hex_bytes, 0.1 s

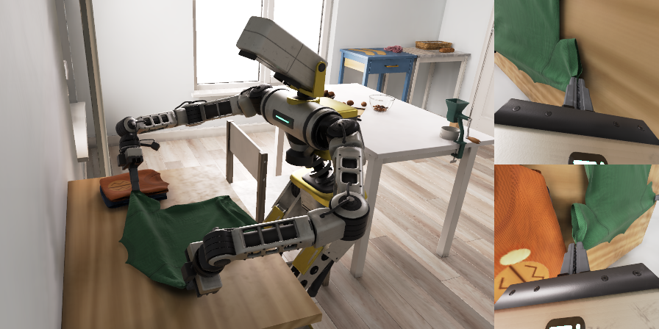R -348 643 1236, 21 81 -55, 44 -58 -68, 3. L -113 676 807, -35 82 45, 35 56 -75, 3. Base. Camera 710, 1 41 91, 100 -3 0

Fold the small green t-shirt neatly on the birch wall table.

800800800800800800FD3800800800800800800F8A800800800
